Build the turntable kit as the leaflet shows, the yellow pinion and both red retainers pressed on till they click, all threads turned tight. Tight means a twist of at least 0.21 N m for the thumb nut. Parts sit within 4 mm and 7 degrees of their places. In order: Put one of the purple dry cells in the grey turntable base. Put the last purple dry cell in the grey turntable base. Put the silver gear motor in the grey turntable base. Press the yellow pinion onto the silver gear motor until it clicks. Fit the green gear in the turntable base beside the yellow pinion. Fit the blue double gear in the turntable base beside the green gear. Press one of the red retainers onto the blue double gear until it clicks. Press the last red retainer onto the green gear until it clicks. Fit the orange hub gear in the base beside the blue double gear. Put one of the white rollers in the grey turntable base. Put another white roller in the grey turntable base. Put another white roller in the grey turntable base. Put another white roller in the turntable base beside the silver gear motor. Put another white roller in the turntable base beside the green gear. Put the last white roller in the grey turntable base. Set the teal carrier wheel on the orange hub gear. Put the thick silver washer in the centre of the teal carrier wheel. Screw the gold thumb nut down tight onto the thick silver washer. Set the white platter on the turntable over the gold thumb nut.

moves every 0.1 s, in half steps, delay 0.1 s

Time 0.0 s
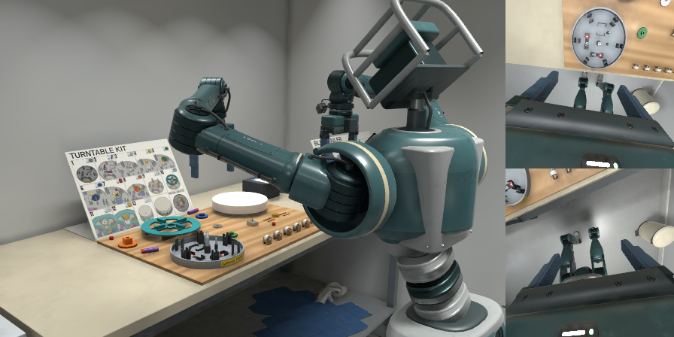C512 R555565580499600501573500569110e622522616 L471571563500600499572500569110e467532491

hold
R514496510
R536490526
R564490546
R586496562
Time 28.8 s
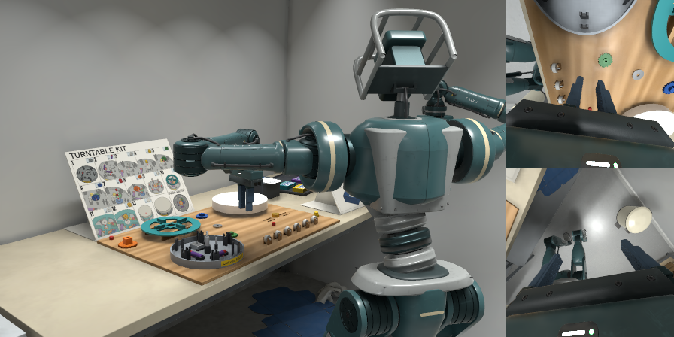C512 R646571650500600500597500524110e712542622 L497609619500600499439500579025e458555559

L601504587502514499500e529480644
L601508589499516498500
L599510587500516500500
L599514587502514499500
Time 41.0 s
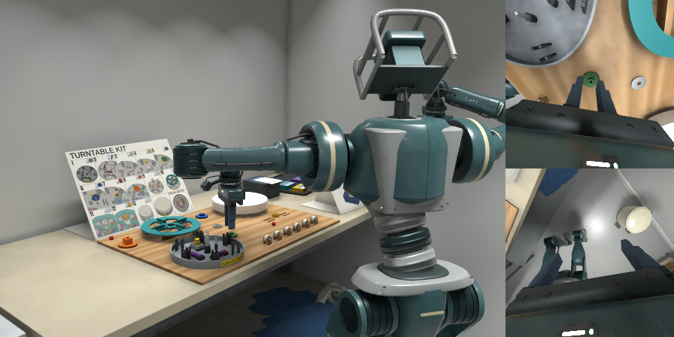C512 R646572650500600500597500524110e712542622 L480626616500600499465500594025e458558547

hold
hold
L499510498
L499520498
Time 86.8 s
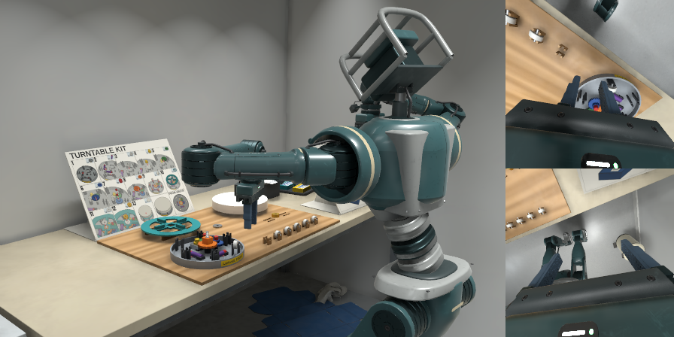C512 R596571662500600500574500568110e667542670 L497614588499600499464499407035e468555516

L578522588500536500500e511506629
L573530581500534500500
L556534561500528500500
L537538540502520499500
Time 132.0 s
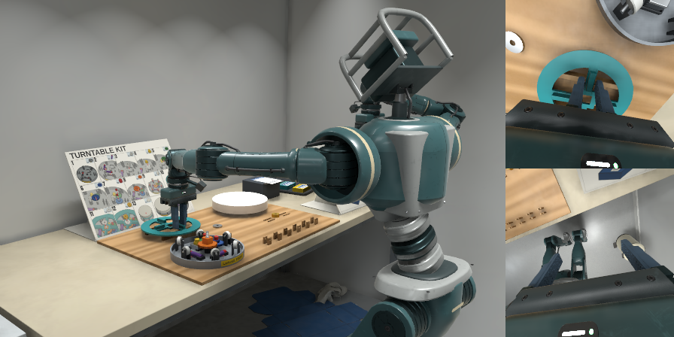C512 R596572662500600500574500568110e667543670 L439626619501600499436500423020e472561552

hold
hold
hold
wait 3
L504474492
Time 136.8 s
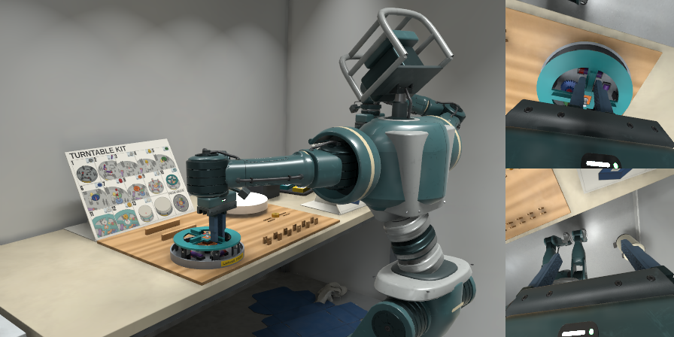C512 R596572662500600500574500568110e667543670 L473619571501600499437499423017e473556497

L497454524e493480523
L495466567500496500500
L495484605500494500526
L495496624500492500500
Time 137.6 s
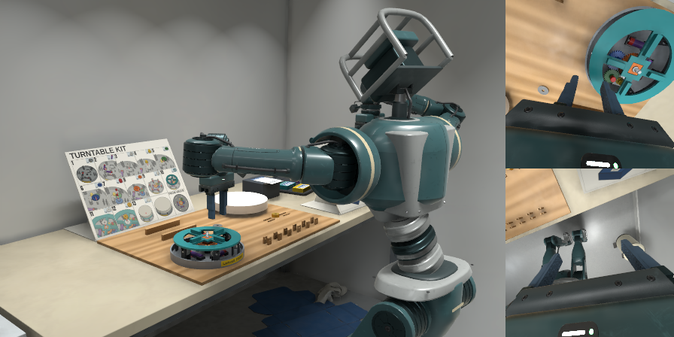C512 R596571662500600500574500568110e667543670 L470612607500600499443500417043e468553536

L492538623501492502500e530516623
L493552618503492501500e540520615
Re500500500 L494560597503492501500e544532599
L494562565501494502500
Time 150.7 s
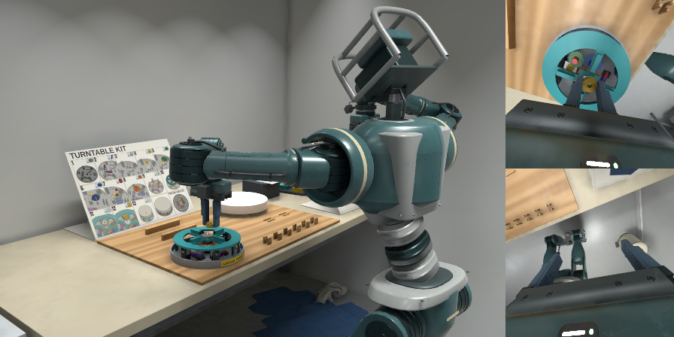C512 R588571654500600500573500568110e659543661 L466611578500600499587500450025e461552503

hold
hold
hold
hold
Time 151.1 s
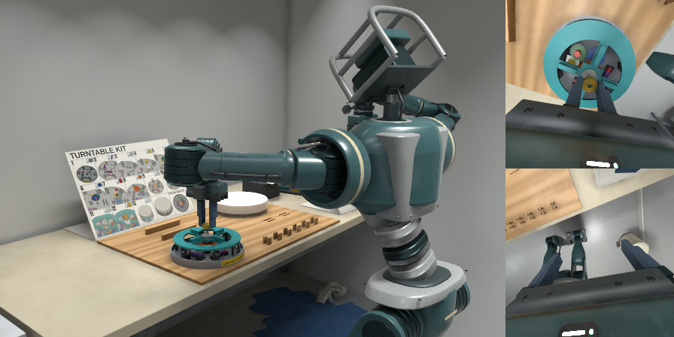C512 R588572653500600500573500568110e659543661 L465611577500600499587500450025e461552503

hold
hold
L501508502
L499516503
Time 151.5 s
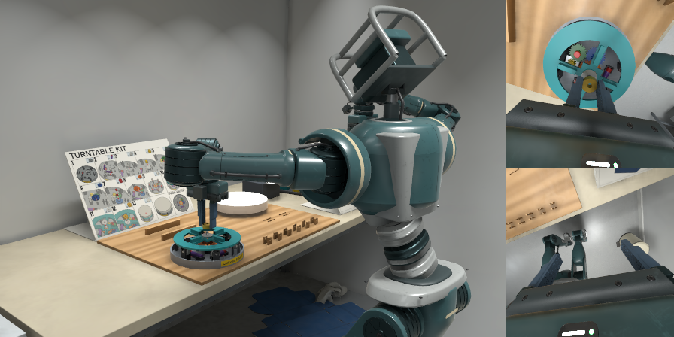C512 R588572653500600500573500568110e659543661 L465612577500600499587500450025e461552503

L499518503
L500514500
L500508500
hold
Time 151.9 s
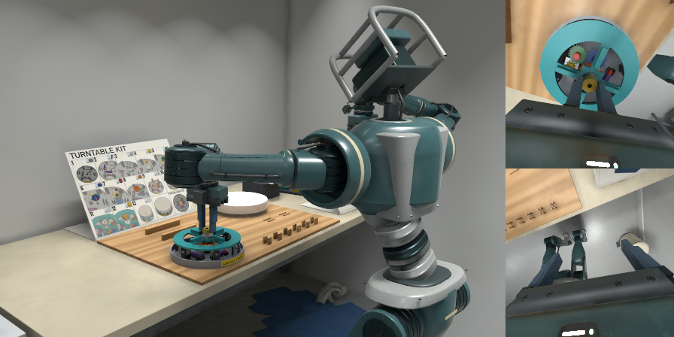C512 R588572653500600500573500568110e659543661 L465615578500600499587500450025e460553503

hold
L500500500
hold
L500504500
L500506500500508500500
L500504500500546500500
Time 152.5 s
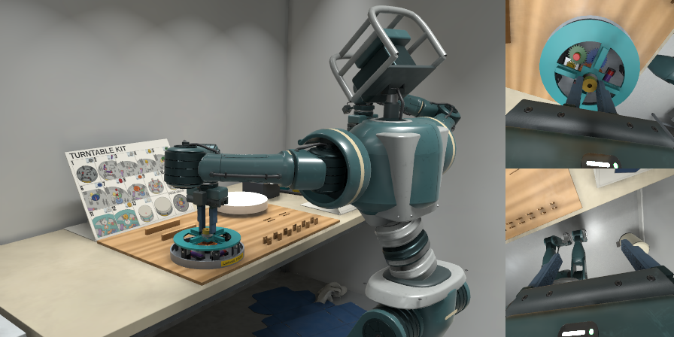C512 R588572653500600500573500568110e659543661 L465616578500600499587500450025e460553503

L500502500500588500500
L500502500500610500500
L500502500500612500500e500500500
L500502500500612500500
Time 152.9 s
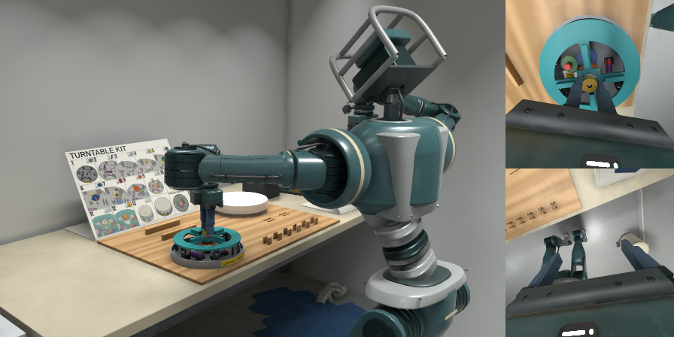C512 R588571653500600500573500568110e659543661 L465616577500600499530499405025e460554503

L499502503500614500500
L499502503500614500500e500500500
L499502503500612500500
L499502503500612500500
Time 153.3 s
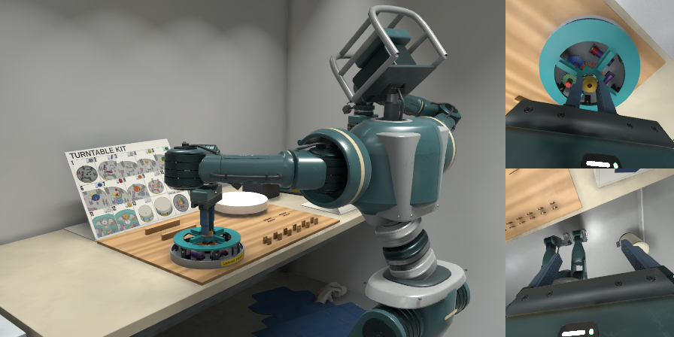C512 R588572653500600500573500568110e659543661 L465616577500600499449499414025e460554503

L499502503500614500500e500494500
L499502503500614500500
L499502504500614500500
L501502504500612500500
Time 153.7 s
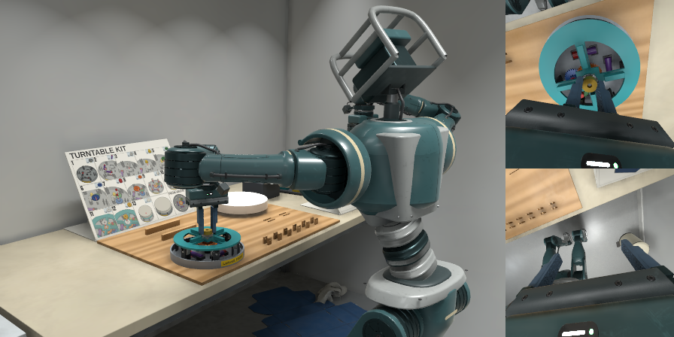C512 R588571653500600500573500568110e659543661 L465616577500600499405500470025e461554503

L501502504502614499500
L501502504502614499500
L501502504500612500500e500494500
L501502504500614500500
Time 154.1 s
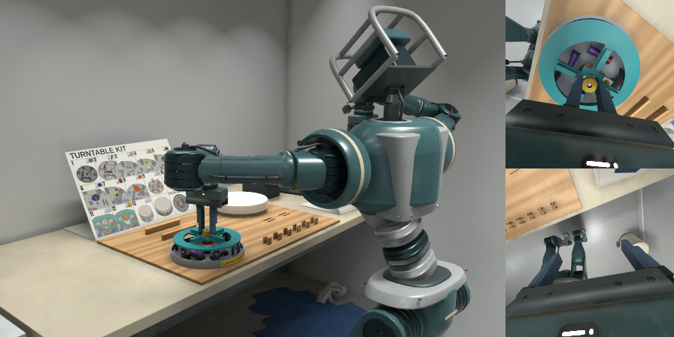C512 R588572653500600500573500568110e659543661 L465616577500600499419500559025e460554503

L501502504502614499500
L503502503500612500500
L503502503500612500500
L503502503500614500500e499500498
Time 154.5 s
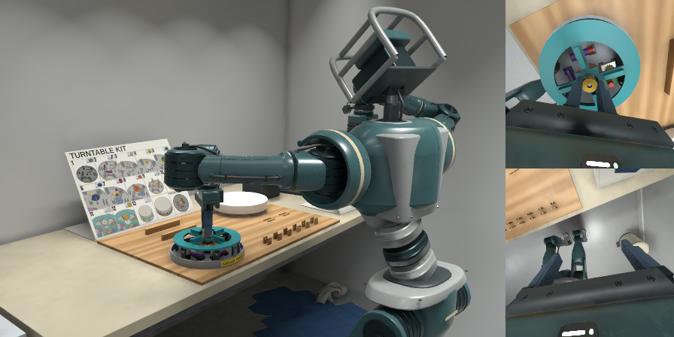C512 R587571653500600500573500568110e658543661 L465616577499600499489501599025e460555503

L503502503500614500500
L503502501499614498500
L503502501499614498500e500498500
L503502501500612500500
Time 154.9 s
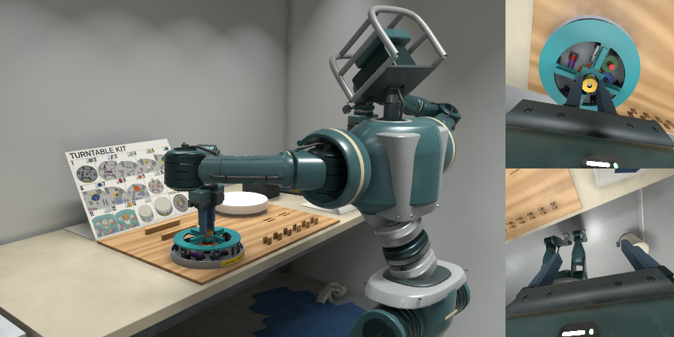C512 R588572653500600500573500568110e659543661 L465616577500600499559501581025e460555503

L503502501500604500500
L503502501500568500500
hold
L502502499500504500500
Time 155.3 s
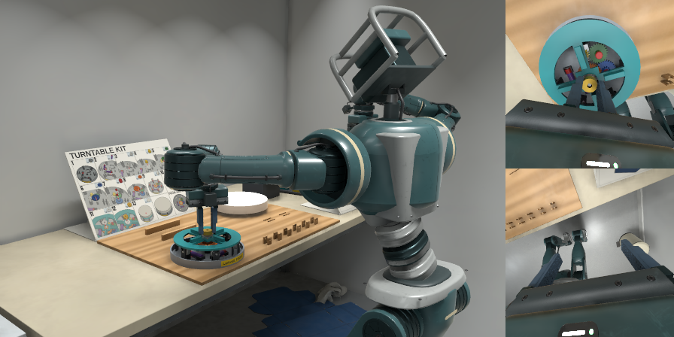C512 R588572653500600500573500568110e659543661 L465616578500600500595500533025e460555503

hold
L502502499500492500510
L502500499500450500508
L500498500500404500500e500496500
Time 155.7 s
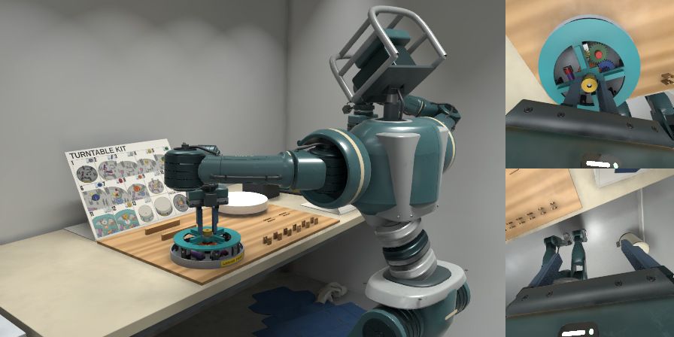C512 R588572653500600500573500568110e659543661 L465616577500600500589500546034e460555503

L500496500500382500500
L501498502500380500500
L500500500500380500500e500498500
L498500501502380499500
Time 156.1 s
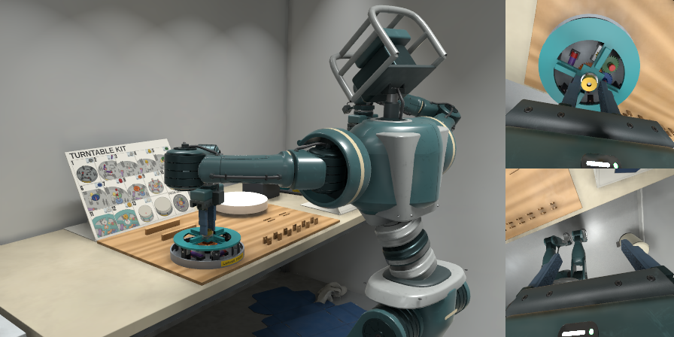C512 R588572653500600500573500568110e659543661 L465616578500600499532501595033e460554503

L500500500502378499500
L500500500499380498500e500496500
L500500500499380498500
L500500500500380500500
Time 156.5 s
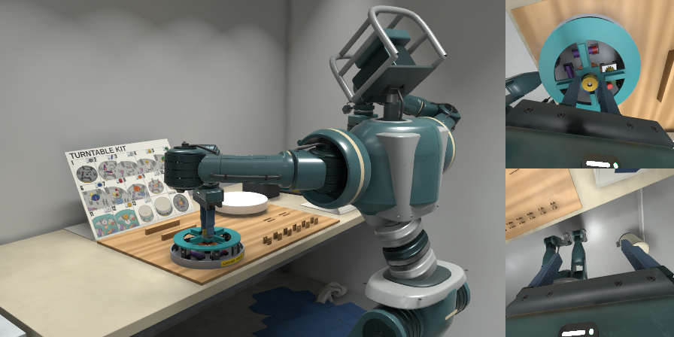C512 R588572653500600500573500568110e659543661 L465616578500600499447501585033e460554503

L500500500500378500500
L500500500500378500500e500496500
L500500500500378500500
L500500500500380500500
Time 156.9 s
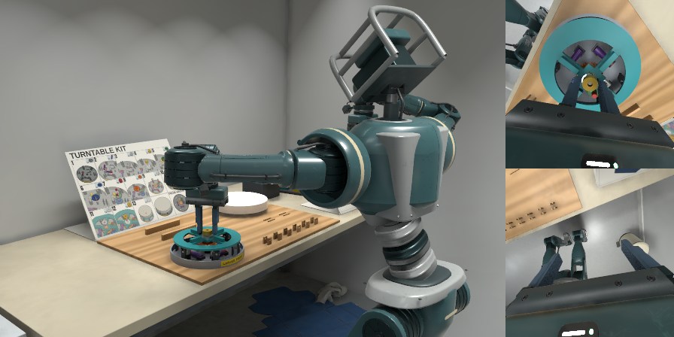C512 R588571653500600500573500568110e659542661 L465616578500600500400500500033e460554503

L500500500500380500500
L500500500500380500500e501494502
L500500500500380500500
L500500500500378500500
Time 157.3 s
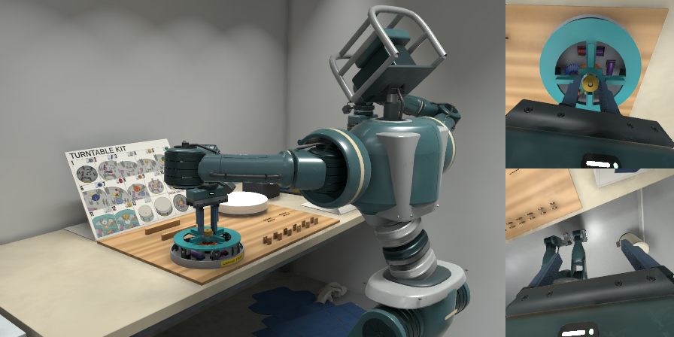C512 R588572653500600500573500568110e659543661 L465616578500600500437500422033e460553503

L500500500500380500500
L500500500500380500500
L500500500500378500500e500496500
L500500500500378500500
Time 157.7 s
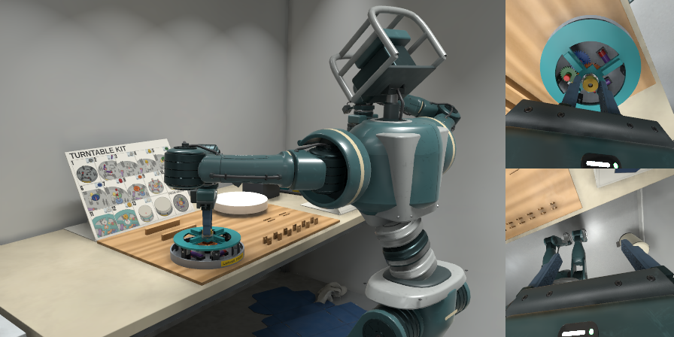C512 R588571653500600500573500568110e659543661 L465616578500600500510500401033e460554503

L500500500500380500500
L500500500500396500467
L500500500500478500500
L500500500500568500500e501494502
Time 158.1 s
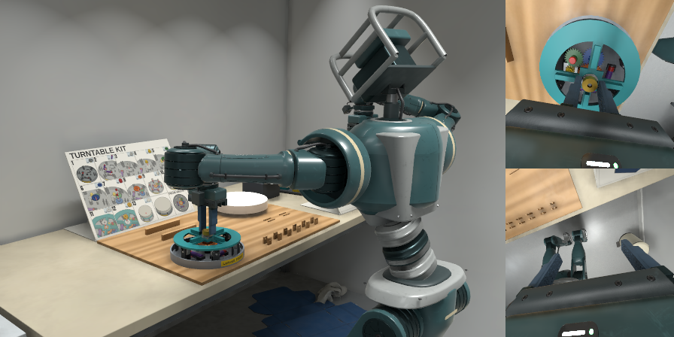C512 R588572653500600500573500568110e659543661 L465616578500600499573500431027e460554503

L500500500500612500500
L500500500500620500500
L498500501500622500500
L498502501500622500500
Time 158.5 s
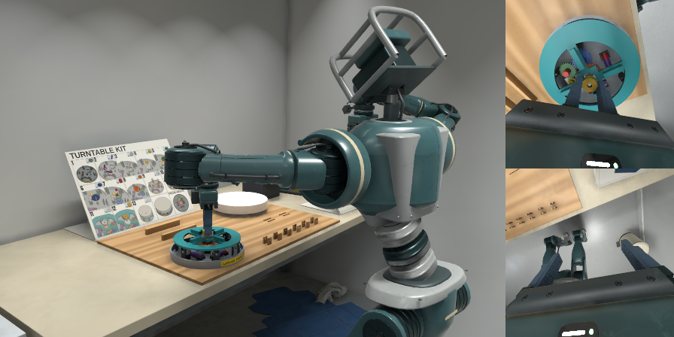C512 R588571653500600500573500568110e659543661 L465616577500600500496500400027e461554503

L499502503500620500500e500494500
L499502503500620500500
L499502503500620500500
L499502503501622502500
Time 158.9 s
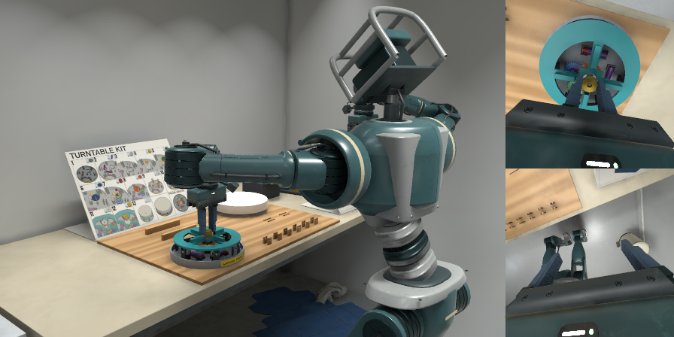C512 R588571653500600500573500568110e659543661 L465616577500600499420500440027e461554503

L499502504501622502500
L499502504500620500500
L501500504500620500500e500494500
L501500504502622499500
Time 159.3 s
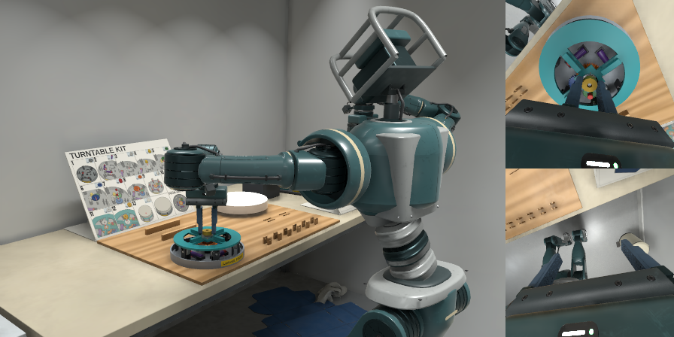C512 R588571653500600500573500568110e659543661 L465616577500600499401500514027e460554503

L501502504502622499500
L501502504502622499500
L503502503500622500500
L503502503500622500500e500494500
